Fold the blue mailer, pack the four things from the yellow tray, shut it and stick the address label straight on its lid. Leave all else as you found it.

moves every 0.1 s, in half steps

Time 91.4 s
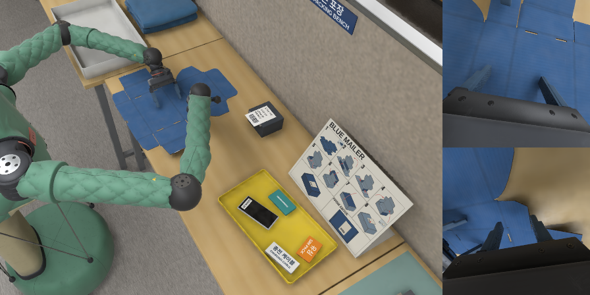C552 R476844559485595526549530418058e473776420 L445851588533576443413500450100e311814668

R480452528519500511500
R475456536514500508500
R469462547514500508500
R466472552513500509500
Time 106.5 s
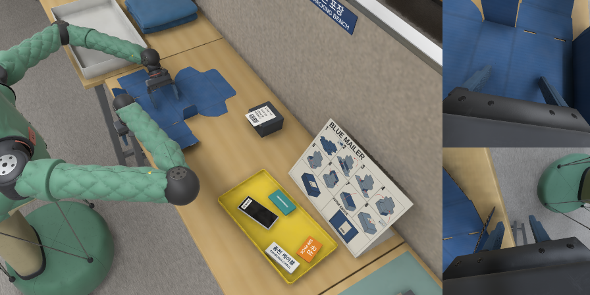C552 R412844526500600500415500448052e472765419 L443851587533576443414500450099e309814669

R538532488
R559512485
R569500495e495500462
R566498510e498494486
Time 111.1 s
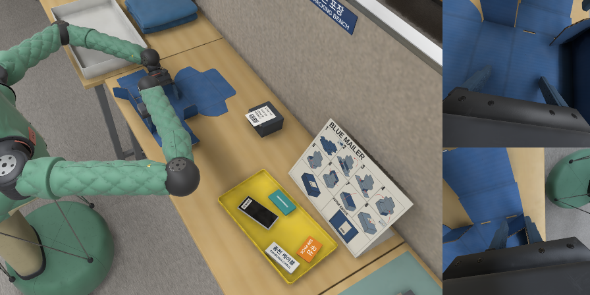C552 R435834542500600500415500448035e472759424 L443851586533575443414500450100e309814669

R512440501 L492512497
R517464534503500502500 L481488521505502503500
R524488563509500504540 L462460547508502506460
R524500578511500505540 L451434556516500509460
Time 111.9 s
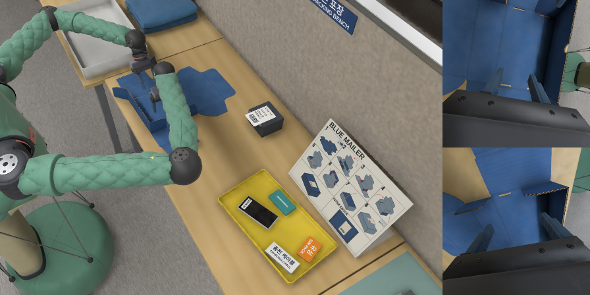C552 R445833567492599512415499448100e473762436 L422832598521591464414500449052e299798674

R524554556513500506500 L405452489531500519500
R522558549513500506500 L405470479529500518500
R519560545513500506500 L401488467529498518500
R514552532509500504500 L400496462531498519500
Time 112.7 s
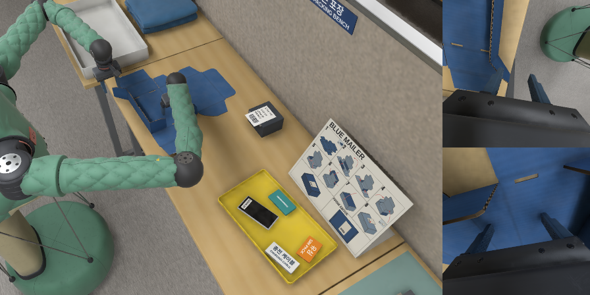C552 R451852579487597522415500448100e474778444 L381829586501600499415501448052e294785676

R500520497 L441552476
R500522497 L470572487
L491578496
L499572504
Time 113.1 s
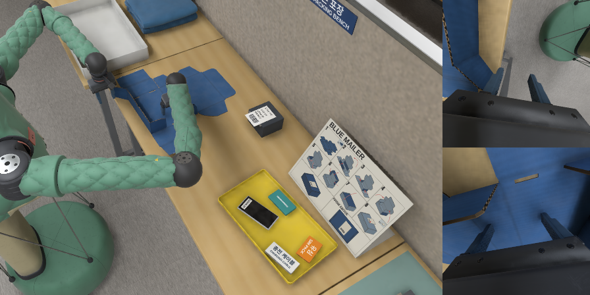C552 R451852579487597522415500448100e474778444 L375844584500600500415500448052e290792676

L501554516
L505530542
L512512570
L527500573e467488501
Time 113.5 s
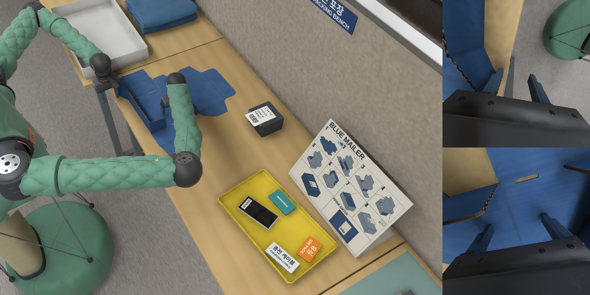C552 R451852579487597522415500448100e474778444 L377851595500600499415500448052e282794676

L540498558e497490500
L551494536e524494500
L557490520e544502497
L557482506
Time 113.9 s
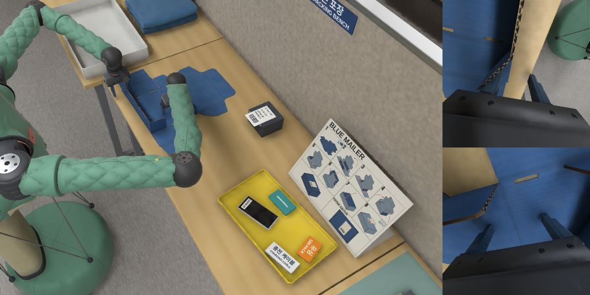C552 R451852579487597522415500448100e474778444 L388850602500600499415499448052e285792676

L552478492
L547476479
L542474468
L531478463
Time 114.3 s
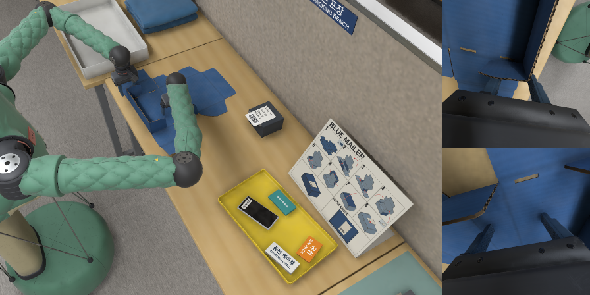C552 R451852579487597522415500448100e474778444 L398845598500600500415500448052e297793675

L522482459500500500488
L517486458
L516490463500500500472
L510494461
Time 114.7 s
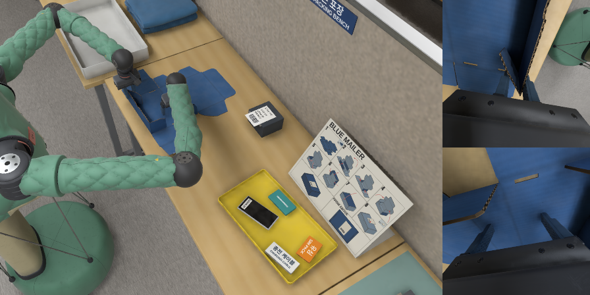C552 R451852579487597522415500448100e474778444 L401843590500600500415499448024e307793673

L505496462e535500493
L501498474
hold
hold
L501498498500500500476
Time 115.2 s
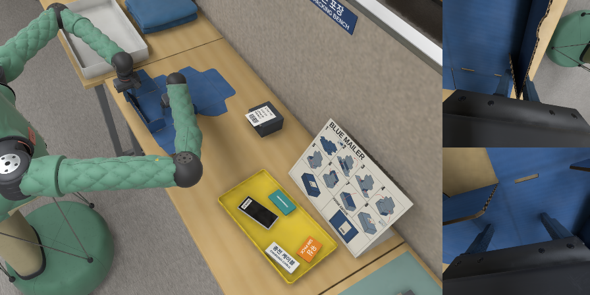C552 R451852579487597522415500448100e474778444 L402843586500600500415500448024e311793673

hold
L500498497
hold
hold
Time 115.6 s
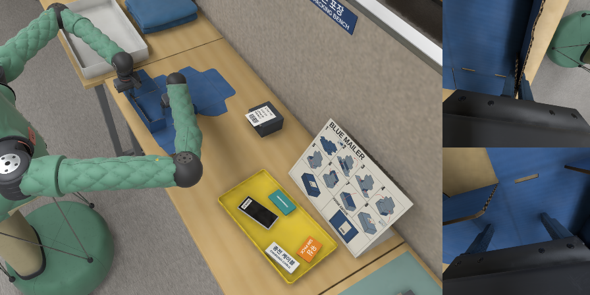C552 R451852579487597522415500448100e474778444 L402843586500600500415500447009e311793672

hold
L501498498
L504498501500500500510
L504498501500500500500
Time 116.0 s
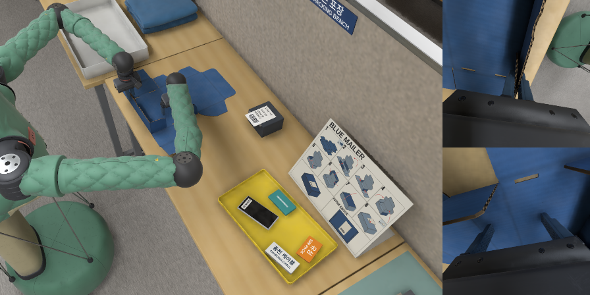C552 R451852579487597522415500448100e474778444 L402843586500600500416500446013e312793672

hold
hold
L501498498500500500497
hold
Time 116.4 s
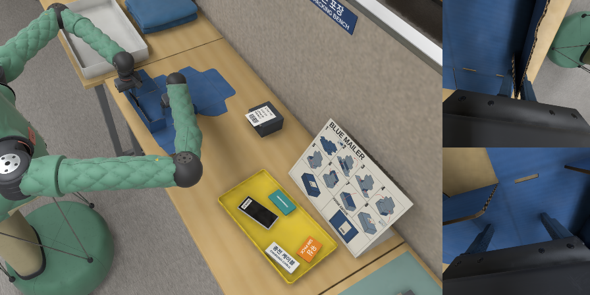C552 R451852579487597522415500448100e474778444 L403843587500600500415500447016e312793672

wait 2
L498498499500500500514
L500498510
L503498524500500500522
L500496532
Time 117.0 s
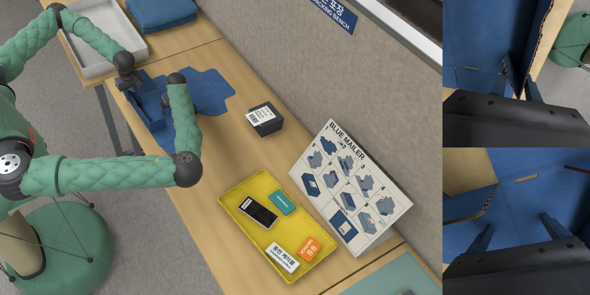C552 R451852579487597522415500448100e474778444 L403843589500600499415499447038e310793673

L494492533
L489486529
L486478527
L482462526
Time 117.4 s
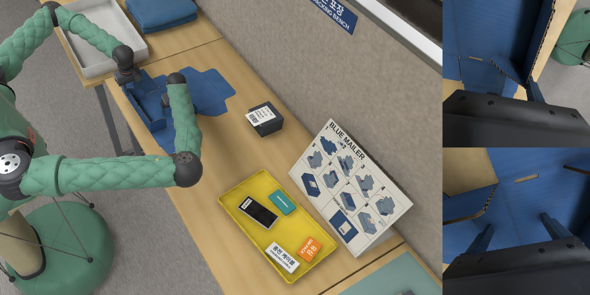C552 R451852579487597522415500448100e474778444 L401841596500600499415499447038e303791674

L483444525
L493438517
L503442510500504500500
L502466514501518498500
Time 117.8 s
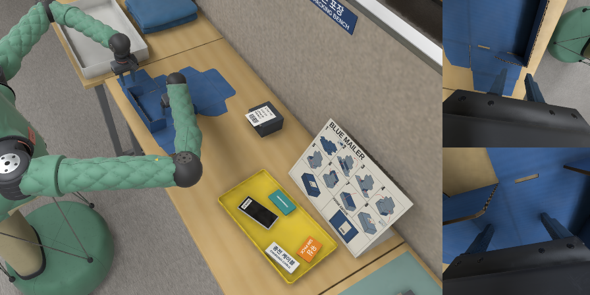C552 R451852579487597522415500448100e474778444 L399829600500600499415500448038e300786675

L498490523501530498500e483494503
L495500531501536498500e475498504
L494502533501540498500e476500503
L494504533498540499500e477502501
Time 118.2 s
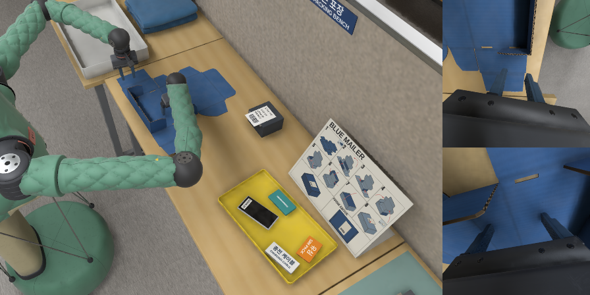C552 R451852579487597522415500448100e474778444 L399829607501600500404501471038e294785676

L495504531498538499540
L495504531500538497540
L495502531501538498540
L495502531501538498540
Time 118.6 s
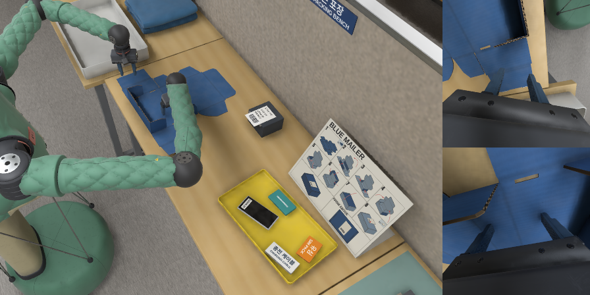C552 R451852579487597522415500448100e474778444 L398830613502600498400502496049e288785677

L494504530500538497531
L494506530500538497500
L495506531501538498500
L497508529501538498500
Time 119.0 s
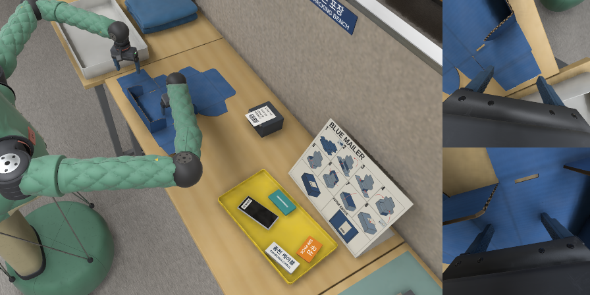C552 R451852579487597522415500448100e474778444 L397831621503600497404504528090e282786677

L498512528498538499500
L500518524498538499500
L501520523501538498500e496504499
L502524518501538498500e494502501
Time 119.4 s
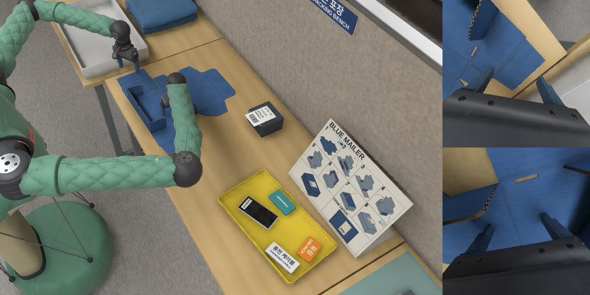C552 R451852579487597522415500448100e474778443 L397835627503600496416505554090e279787677

L504526515500540497500
L504528512500538497500
L504530512501538498500
L504534512501536498500
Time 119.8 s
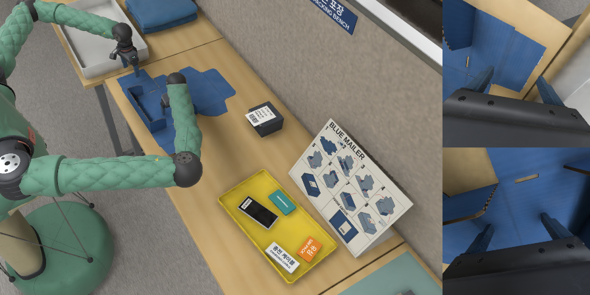C552 R451852579487597522415500448100e474778443 L397842630504600495435506576090e277788677

L505538511501530498500
L504540505500518500500
L503536500
L501524498
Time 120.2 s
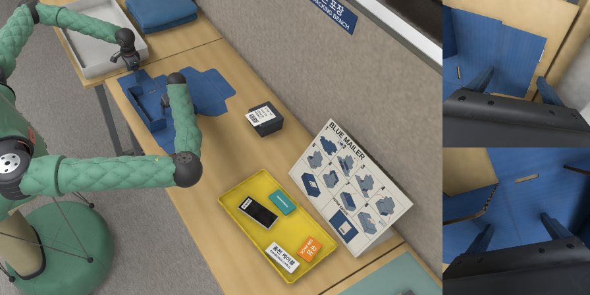C552 R451852579487597522415500448100e474778443 L398851632503600494447507585090e278791677

L500516497
L503506492
L506504487
L511504481498500499500
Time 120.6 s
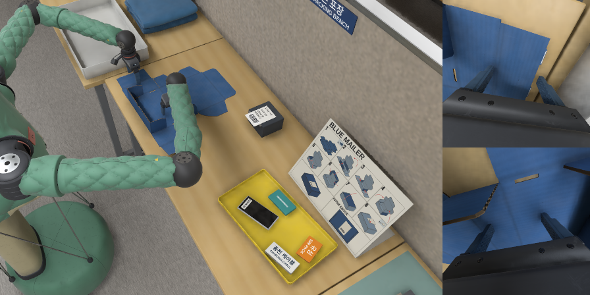C552 R451852579487597522415500448100e474778444 L399852631503600495447505585092e279792676

L512504476
L508502481
hold
L504502488
